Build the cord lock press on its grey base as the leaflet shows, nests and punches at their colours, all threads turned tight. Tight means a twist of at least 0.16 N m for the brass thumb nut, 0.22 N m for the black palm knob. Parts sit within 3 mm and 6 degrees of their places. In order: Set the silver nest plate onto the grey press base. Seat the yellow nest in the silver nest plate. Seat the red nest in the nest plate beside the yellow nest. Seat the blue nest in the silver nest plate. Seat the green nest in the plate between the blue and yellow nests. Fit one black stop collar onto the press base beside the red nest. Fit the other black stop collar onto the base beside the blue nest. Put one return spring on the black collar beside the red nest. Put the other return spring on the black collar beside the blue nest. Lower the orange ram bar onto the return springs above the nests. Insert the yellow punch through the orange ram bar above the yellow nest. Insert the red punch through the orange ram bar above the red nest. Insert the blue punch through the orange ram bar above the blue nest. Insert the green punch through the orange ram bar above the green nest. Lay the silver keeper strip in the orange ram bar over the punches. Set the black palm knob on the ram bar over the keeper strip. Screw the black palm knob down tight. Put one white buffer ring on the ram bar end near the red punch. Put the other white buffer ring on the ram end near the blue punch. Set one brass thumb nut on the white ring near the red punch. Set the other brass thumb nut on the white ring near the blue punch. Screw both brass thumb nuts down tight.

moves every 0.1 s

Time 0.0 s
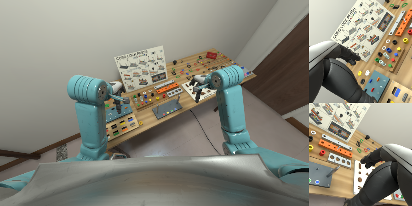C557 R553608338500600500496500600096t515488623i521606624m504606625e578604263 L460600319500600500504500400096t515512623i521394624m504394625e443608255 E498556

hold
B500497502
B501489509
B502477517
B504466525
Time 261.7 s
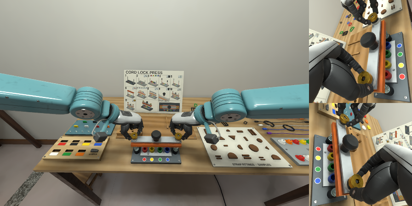C536 R524590316500600500428500569012t511528624i516564624m507544563e609522277 L478590317500600500415500447013t516473624i515435625m507455563e396515278 E500535

R500499501500535500500 L502500500500534500500t501481494i503516495
R500499501500537500500 L501500499499537500500t501478493i503517494
R499499500500539500500 L502500499499539500500t501476492i503519493
R500500500500544500500 L502500498499544500500
R500500500500550499500e457491525 L502500498499550499500e525523522
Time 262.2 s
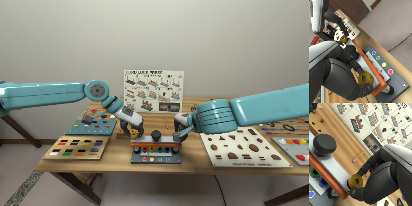C536 R525590316499600499492500600012t512528624i516564624m507545562e601523284 L479590317499600500401499516012t516473624i515436624m507455562e396531284 E500535

R500499500500554499500 L501500498499554499500
R500499500500555499500t508522493e448495522 L501500497500556500500
R500500500500555499500e449495517 L501500497500556501500
R500500500500555498500e449485510 L501500497499556501500
R500499500500556498500e453485505 L501500497499556501500
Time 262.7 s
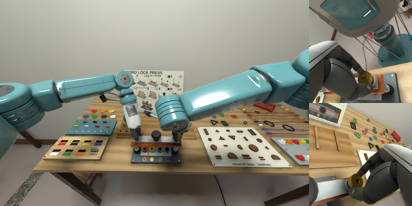C536 R525590316499600500579500562012t513527624i516564624m507545562e575519294 L479590317500600501460499592012t516472624i515436624m507455562e416538295 E500535

R500499500500555499500e462494504 L500500497499555501500
R501499500500540499500 L500499497499539501500
R501499501500518499500e490500501 L500499497499518501500
hold
hold
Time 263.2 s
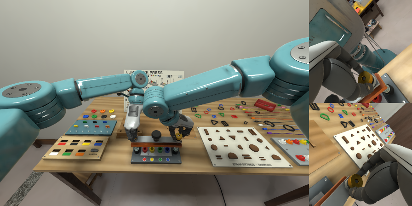C536 R525590315500600501598500521012t513527624i516564624m507545562e565517294 L479590316501600500504500600012t516473624i515436624m507455562e429538298 E500535

R501500501t506521494i502484495 L501500498t500479493i503517494
Rt503509498i501493498 Lt500491498i502508498
Rt500499500i500501500 Lt500501500i500499500
R501499501500497500500t500499500 L500500498500497501500t500501500
R501499501500479500500t500499500i500502500 L500500499500480501500t500501500i500498500
R500500501500460500500t501499500i500502500e518491494 L501500499500461501500t500501500i500498500e471499494
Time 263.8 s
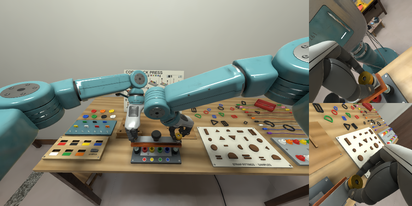C536 R525590316500600501595500532016t512524624i516566624m507545562e566516294 L479590316500600501492499600016t516476624i515434625m507455562e426538298 E500535

R500500501500451499500t501498499i500504500 L501500500499451500500t500503500i500496500
R500500501500448499500t501496500i500506501m500499505 L500499500499448500500t500504499i500495500m500501505e456497486
R500500501500448500500t502497500m500499506 L500500501500448500500t500503500m500501506
R500499500500449500500i499503501m499500507e544499485 L500500501500448500500t500501500i500497501m500500506e456492479
R499499500500449500500t501500500m499500506 L500500501500448499500m500500506
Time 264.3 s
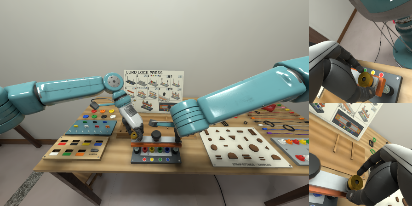C536 R525590317500600501531499595023t515520624i516572625m507544568e585514289 L479590316499600500416499554023t516480624i515428625m507456568e405536290 E500535

R499500500500449500500m500500505e547507480 L499499501500449499500t500499500m500500505e466483477
R499500500500452500500m500499503 L499499501500452499500m500501504
R500500501500455500500m500500502 L500499500500455499500m500500502e487467482
R499500501500460500500 L500500500500460499500
R500500500500465501500m500500501e514498487 L500499500500465499500
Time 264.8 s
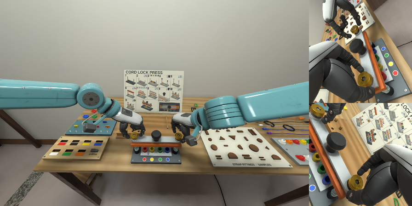C536 R524590317500600500449500586023t515520624i515573626m506543573e604518279 L479590317500600500404500472023t516479624i515427626m507456574e394522280 E500535

R500500500499468501500m500500501 L500500500499468500500m500500501e508470493
R499499501500469500500 L500500500499469500500e505488498
R499500501501469500500e507512500 L500501500500468500500e500507503
R499500501501468500500 L499500502500467500500e497518507
R500500500500466500500e506529507 L499499502501465500500e504517511
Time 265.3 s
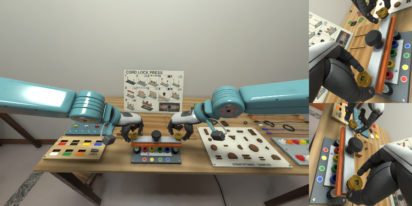C536 R524590317500600500410500544022t515520624i515573626m506543574e608520277 L478590317500600499435499424022t516479624i515427626m507457574e396519280 E500535

R500500499500462500500 L499499501501462500500
R500501499500458500500 L500500501500458499500
R499500499500454500500e483522519 L500499500500454499500e536490517
R499500498500450500500 L499500499500451500500
R499500498500448500500e467514524 L499500500500449501500e549492517
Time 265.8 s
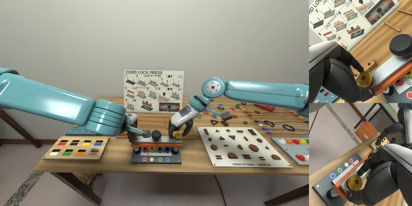C536 R524590316500600499405500468022t515520624i515573626m506543574e602534286 L478590317501600500507500400022t516479624i515427626m507457574e410518288 E500535

R500501499500448500500 L499501499500448501500e550493515
R500501499501448500500 L499500499500448500500e548496511
R500500498501448500500e455502520 L500500499500448500500
R501500499501448499500 L500500499500448500500
R501500500501449499500e458497512 L500500498500449501500e532503504
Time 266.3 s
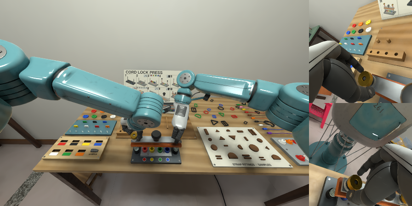C536 R524589315499600499470499404022t515520624i515573626m506543574e581538296 L478590316501600501585500448022t516479624i515427626m507457574e432518294 E500535

R501501500500464499500 L500500498500464501500e524496500
R501500500501484499500 L501500500500484500500
R501500500501496499500
hold
hold
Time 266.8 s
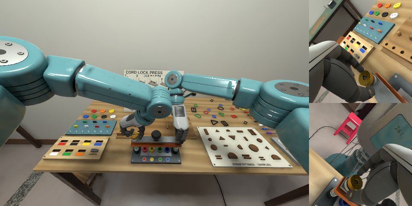C536 R524590315500600499503499400022t515520624i515573626m506543574e574537298 L478590316500600500598500479022t516479624i515427626m507457574e438517294 E500535

R500500500500503500500i500498500 L500500500500503500500i500502500
R500500500500506500500t500506500i500494500 L500499500500506500500t500494500i500507500
R500500500500510500500t500511500 L500499501500510500500t500489500i500506500
R500500500500516500500i500494499 L500500501500516500500i500506500
R499500500500531500500t500498500i500494500 L499500501500531500500t499501500i500506500
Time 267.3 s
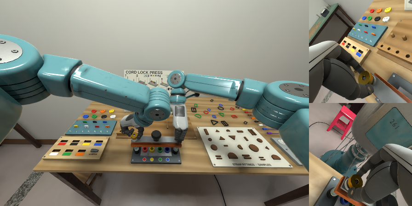C536 R524590316500600499492499400015t515525625i515568626m506543574e577537297 L478590316500600500595500468014t516474625i515433626m507457574e436516294 E500535

R499501500500545500500t501504499i500495499e536499489 L499500501500545500500t500495498i501507498m500500499e474490493
R500500500500553500500t503514496i502488496m500500497 L499501501500553500500t500485495i502515495m500500497
R501500501500555500500t504524493i503482493e546495479 L500501501500554500500t501475492i503521492e459494488
R500500501500555501500t504525492i503481493m500500497 L501500501500554500500m500500497
R500499501500555501500i503480493m500500497e540488474 L501500500500554500500i504521492m500500497e450503484
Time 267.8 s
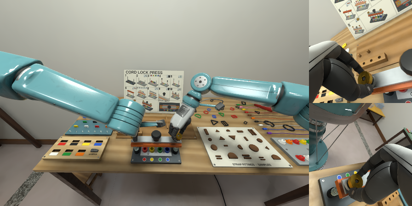C536 R523590316501600500414501448012t513527624i516563625m506543571e598536289 L478590317500600500529500404012t515473624i515436625m507456571e418513289 E500535

R500499501500554501500t505524493m500500497 L501500500500554499500m500500497
R500499501500552501500m500500497e524476476 L500500500500552499500t503477493m500500497e455510480
R500499500500545501500m500500497e513467481 L501500500500545500500
R500499500500538501500 L501500500500538500500t504477493m500500497
R500499500499534501500m500500497 L501500500499534500500t504479494i502519493m500500497e487499490
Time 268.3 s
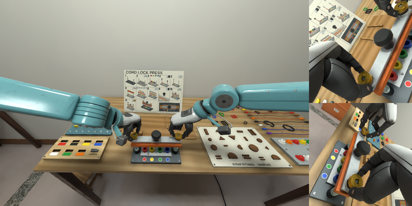C536 R524590317501600500405500532011t513527624i515563625m507544567e608522278 L478590317500600500446500416012t514473624i516436625m507456567e398517280 E500535

R500499499499533501500e494477494 L501500499499533500500t503487497i500512497m500500497e494495493
R500500499499532500500m500500497e497492499 L501500499500532500500t503490498i501509498m500500497
R499500500500532500500e500510505 L501500500501532499500m500499498e492516501
R499500500500533500500e501519509 L501500500500533500500
R500499501500536500500t507523493m500501499 L501500499500536500500t501488497m500499499
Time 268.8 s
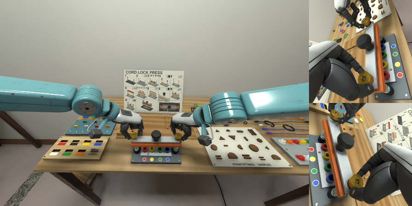C536 R524590316500600500439500579011t512527624i515564625m507544563e607521278 L478590317500600499408499460013t516474624i516436625m507455563e394521279 E500535

R500499501500539500500 L501500498500539500500t501487497i501511497
R500500500500543500500 L501500498500542499500t501486496
R500500500500549500500 L501501498500548500500t502484496i502514496
R500500500500553499500 L501500498500553500500t502481495i503516495e530520523
R500500500500555499500e446491522 L501500498500555500500t502479494i503518494
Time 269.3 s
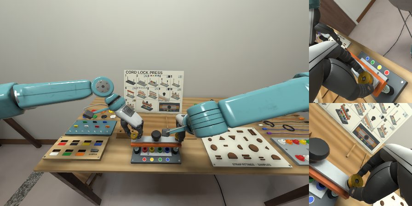C536 R525590316499600500505500600012t513527624i515564625m507545563e592520288 L479590317500600500404500529013t516474624i515436625m507455562e401535288 E500535

R500499500500556499500e447492518 L501501498500556500500t502477493i503520493
R500499500500556499500e452497514 L500500498500556501500t502476492i503521492
R500500500500555499500e455497509 L500500498500555501500
R500500500500555499500e462497506 L500501498500555501500
R500499499500546499500e470498503 L500500498500545501500
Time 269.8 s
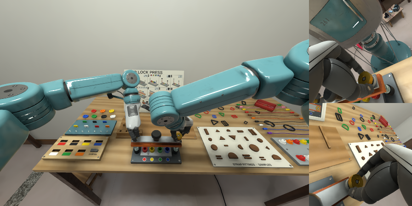C536 R525590316499600501591500541012t513527624i515563625m507545563e568517294 L479590316501600499483501598013t516474624i515437625m507455562e424538297 E500536

R500499500499525499500 L500500498501524502500
R500499500499508499500 L500500499501508502500
hold
Rt507524492i503481493
R501500501t504514497i502489497 Lt500486497i502511497
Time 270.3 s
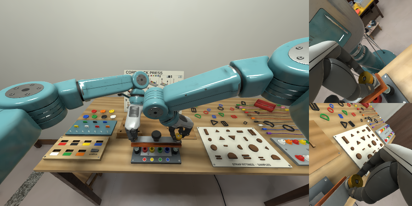C536 R525591316500600501598500520012t513527624i515563625m507545563e564517295 L479591316500600500504500600013t517474624i515437625m507455562e429538298 E500535

Rt500501500i500499500 L500501499t500499500i500501500
Rt500499500i500501500 Lt500501500i500499500
Rt500499500i500502500 Lt500501500i500498500
R500500500499491500500t501499500i500502500 L499500500500490501500t500501500i500498500
R500500500499471500500t501499500i500503500 L500500500500471500500t500501500i500497500
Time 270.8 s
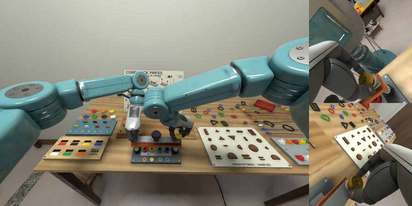C536 R525591316500600501597500525017t512523625i515566625m507545563e565517294 L479591316499600500499500600017t517478625i515435625m507455562e428538298 E500535

R500500500500455500500t502496499i500506500m500499504e522490493 L500500501501455500500t499504499i500493500m500501504e463500493
R499500500500449500500i500506500m500499506 L500499501500449500500m500502507
R500499501500448500500t502497499m500500507 L500499502500448500500t499502500i500495500m499501508e456495485
R500499501500449500500t501500500m500500506 L500500502500448500500t499499500m499500506
R499500500500449500500i500501500m500500505e545501485 L500500501500448500500m500500505
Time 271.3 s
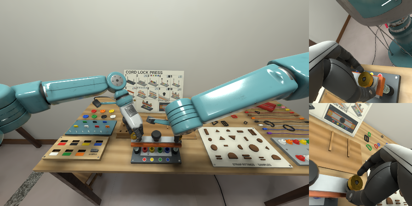C536 R525590317500600500542500591023t515519624i515572625m507544570e582513290 L479590316499600500422499563024t516481624i515428625m506457571e407537292 E500535

R499500500500448500500m500500504 L499500501500448500500m500500502
R499500500500450500500e546507479 L499500501501450499500m500500502e469481477
R500500500500454500500 L500500501501454499500
R499500501500457501500e532508481 L500499501500457499500e491466482
R499500501500462501500 L500499501500461499500
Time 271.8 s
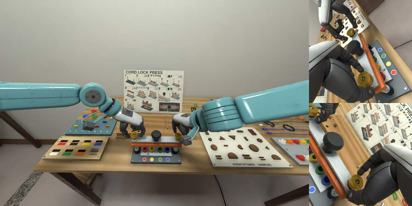C536 R524590316500600500456500590023t515520624i515573625m507544574e603516280 L479590317500600500402499480022t516479624i515427625m506457574e394525281 E500535

R500499500500466500500e510495489 L500499500500466499500
R500500500500468500500 L499500499499468500500e506479495
R499500501500469500500 L499500500499468500500
R499500501500468501500e507518502 L500501501500468500500
R499499501501467501500 L500499502500467500500
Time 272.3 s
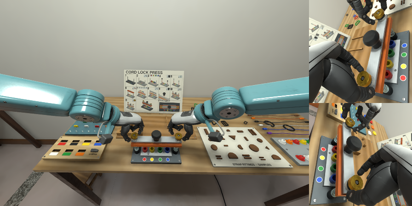C536 R524590316500600499417500555023t515520624i515573625m507544574e607518277 L478590316500600499426499433022t516479624i515427625m506457574e397514279 E500535

R500500499501465500500 L500499501500465499500
R500501499500461499500 L499499500500461499500
R499501499500457499500 L499500500500457500500
R499501499500453500500 L500500501500452500500e542492518
R500500499500450500500 L500500500500449500500
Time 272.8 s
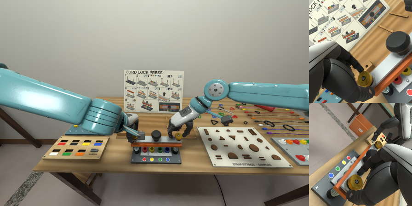C536 R524590316500600499402500480023t515520624i515573625m507544574e604533284 L478590317501600499496499400022t516479624i515427625m506457574e409513285 E500535

R500500499500448500500e465511524 L499500499500448501500e549494516
R500501498500448500500 L499501499500448501500
R500500499500448500500e457504521 L499500499500448500500e543502510
R500500499500448500500 L499500498500449500500
R501500499501448499500e457499514 L500500498500449500500
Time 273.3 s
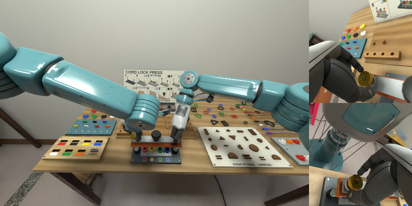C536 R523590315499600499459498409023t515520624i515573625m507544574e584537295 L478590316501600500579499439022t516479624i515427625m506457574e432512292 E500535

R501501499501453499500 L501500499500453501500
R501500500501471499500 L501500499500472501500
L500500500500490500500
hold
hold
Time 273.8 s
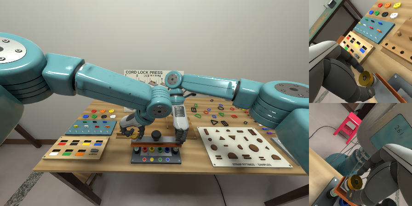C536 R524590315500600499503499400023t515520624i515573625m507544574e574537298 L478590316500600500598500479022t516479624i515427625m506457574e438516294 E500535

R500501500500503499500t500502500i500498500 L500501500500504500500t500497500i500503500
R500500500500506500500t500508500i500492500 L500501500500507500500t500492500i500508500
R500500500500510500500t500503500i500496500 L500500500500510500500t500498500i500502500
R500500500500515500500t501506499i501494499m500500499e511497497 L500499501500516500500t500491498i501508498m500500499
R500500500500530500500t502513497i502489497m500500497 L499500501500530500500t501484496i502515496m500500497
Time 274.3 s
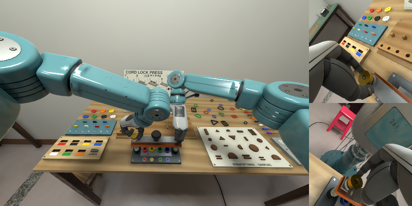C536 R524590315500600499488499401016t515524624i515567625m507544574e577537297 L478590316500600500593500464015t516475624i516432625m506457574e437515293 E500535

R500500501501545500500t503521494i503481494 L499500501501545500500t501483496i502516496e475489493
R500500501500553500500t503521494m500500497 L500500501501553500500t501483495m500500497
R500500500500555500500t504522494i502481494m500500497e547496479 L500500501500555500500t501481494i502515495m500500497
R500500500500555501500m500500497e545490476 L500500501500555500500t501479494i503518494m500500497e453498487
R501499501500555501500t506522494m500500497 L501500501500554500500t501479493i503519493m500500497
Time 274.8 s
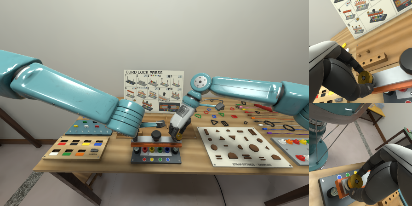C536 R523590316501600500420501440012t512527624i516564624m507544569e598535289 L478590316500600500538500407011t516472624i516435625m506457569e418512288 E500535

R501499501500554501500m500500497e534483474 L501500501500553500500m500500497e452507483
R500500500500552501500 L501500501500552499500t501481494i502517494m500500497
R500500499500545501500t505522493m500500497e513468481 L501500501500545499500t501479493i502519493m500500497
R500500499500537501500 L501500500500537500500m500499498
R500500499500533501500e495465490 L501500500500533500500t501481494i502516495m500499498e490496490
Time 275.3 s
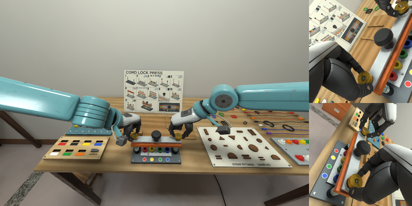C536 R524591317501600500405501531012t513527624i515564625m507544565e608523278 L478591317500600500446500416011t516472624i515435624m506456564e398516280 E500535

R500500499500532501500m500501498e493472493 L501500500499532500500t501484495i503513496
R500500499500531500500e495485497 L501500500500532500500t500491498i501506498m500499498
R499500499500531500500 L502500500500531500500t500492498m500499499e492513501
R499500499500532500500 L502500500500531500500t500489498i501509498
R499500500500534501500 L501500500500534500500t501486496i502511497
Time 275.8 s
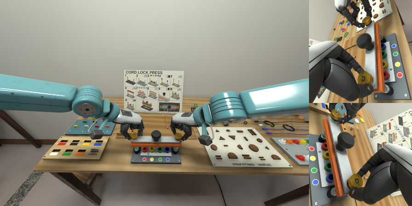C536 R525590317500600500437500578012t513527624i515564625m507545563e605515277 L479590317500600499409499458013t516474624i515435624m506455562e395519279 E500535

R499500500500536501500 L501500499500537500500t501483495i502513496
R500500500500539500500 L501500499500540500500t501480494i502515495
R500500500500546499500e462491520 L501500499500546500500t501479493i503517494
R500500500501552499500 L501500498500552500500t501478493i503518494
R500500500501555499500e447491520 L501500498499555500500e537517524
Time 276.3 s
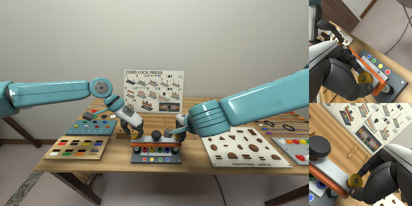C536 R525590316500600500510500600012t513527624i515564625m507545563e590512286 L479590317500600500406500533012t516473624i515436624m506455562e400534287 E500535

R500500500501555500500 L501500498499556500500
R500500500501555500500e453501514 L501500497500556501500e547507521
R500500500500555499500 L501500497500556501500e548503517
R500500500500555499500 L500500497500556501500
R500500500500550499500 L500500498499551501500e542499509
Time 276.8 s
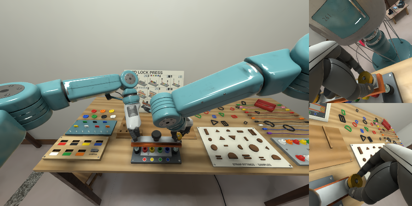C536 R525590316500600500589500546012t513527624i515564625m507545563e568514293 L479590316501600501477500597012t516473624i515436624m506455562e423538297 E500535

R500500501500531499500 L500500498499531502500
L500500498500512502500
R501500501501502500500
Lt499478493
hold
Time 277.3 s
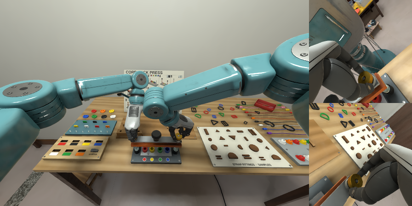C536 R525590315500600500598500520012t513527624i515564625m507545563e564516294 L479590316500600500504500600012t517473624i515436624m506455562e429537298 E500535

Rt505516496i502487496 Lt499484495i502512496
Rt501505499i500496499 Lt500495499i501504499
Rt500499500i500501500 L500501498t500501500i500499500
Rt500499500i500501500 Lt500501500
R500500501500496500500t500499500i500502500 L500500499500496501500t500501500i500498500
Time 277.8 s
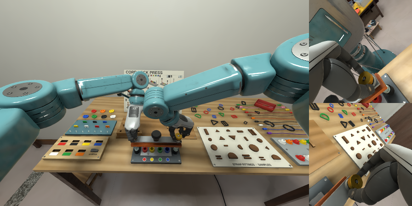C536 R525590316500600501598500520016t513524624i515565625m507545563e564516294 L479590316500600500504500600016t517476624i515435624m506455562e429537298 E500535

R500500501500477500500t500499500i500502500 L500500500500477501500t500501500i500497500
R500500502500459500500t501496500i500506500m500499502e519490494 L500500500500459501500t500503499i500496500e469500494
R500500501500450500500t502496500m500499506 L500500500500450500500
R500500500500448500500t502497500i500504500 L500499501500448500500e456497486
R500500500500448500500t501499500i500502500m499500506 L500500501500448500500t500501500i500499500m500501502
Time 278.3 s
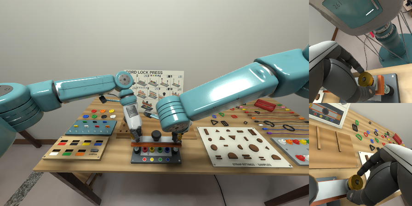C536 R525590316500600500562500578022t514520624i515571625m507544568e575512291 L479591316499600500440499580021t517479623i515431624m506455562e413537294 E500535

R499499501500449500500m499500506e543498485 L500500501500448500500t499500501i500498501m500502507e457491479
R499499501500449500500t501501500 L499500501500448499500i500497501m500502507
R499500500500449500500e547507480 L499499501500449499500m500501507e467481476
R499500500500450501500m500500502 L499499501500451499500t499500500i500498500m500500506
R499500500500453501500m500500501e536508480 L500499501500453499500e488466481
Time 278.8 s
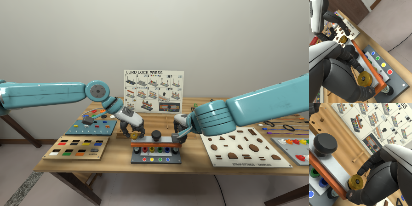C536 R524590316500600500474500597022t515521624i515573625m506543573e599514282 L479591317499600500400499499022t516479624i515428625m506457572e395529283 E500535

R500500501500460501500 L500500500500459499500
R500500501500466500500e511495488 L500499500500466499500e508461490
R499500500500470500500 L500500500499470500500e510471494
R499499500500471500500 L499500500499470500500e504489498
R499500501501470501500e508514500 L499500500500469500500e499506503
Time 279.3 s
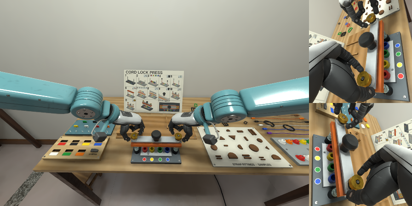C536 R524590316500600499422500563022t515521624i515573625m506543574e605513276 L478591316500600499420499440023t515480624i515427625m506457574e397514278 E500535

R499500501501469501500e515534504 L500500501501468500500
R500501500500467500500e513548508 L500500502501467500500
R501500500500461499500e504546512 L500499502500461500500
R500500499500455499500 L499499500500455499500
R499500498500451500500 L499500500500452499500
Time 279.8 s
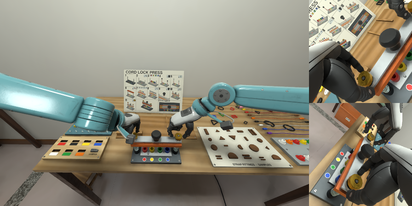C536 R524590316500600499400500510022t515521624i515573625m506543574e608533281 L478590317500600499467499406023t515480624i515427625m506457574e404514283 E500535

R499501498500449500500 L499500500500450500500e545492518
R499501499500448500500 L500500500500448501500
R500500499501448500500e460506523 L500500499500448501500e549498513
R500501499501448500500 L499501498500448500500
R501500499500448500500e456497518 L499500499500448500500e538505509
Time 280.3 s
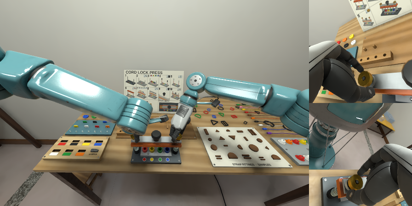C536 R524590316500600500433499426022t515521624i515573625m506543574e589540293 L478591317501600500555500417023t515480624i515427625m506457574e427514292 E500535

R501500499500448499500 L500500499500448500500
R501500499501451499500e461494511 L500500498500451501500
R501501500501467499500 L500500499500468501500
L501500500500487500500
hold
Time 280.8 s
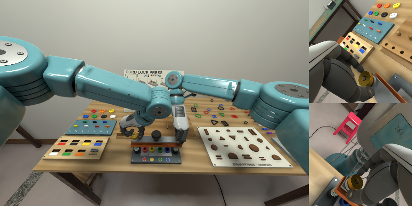C536 R524590315500600499503499400022t515521624i515573625m506543574e574538298 L478590316500600500598500479023t515480624i515427625m506457574e438517294 E500535

L500500500
Rt500502500 Lt500498500i500501500
R500500500500502500500t500507500i500494500 L500500500500503500500t500492500i500507500
R500500500500505500500t500511500i500490500 L500500500500506500500t500492500i500509500
R500500500500510500500t500503500i500492500 L500500500500510500500t500494499i500505499
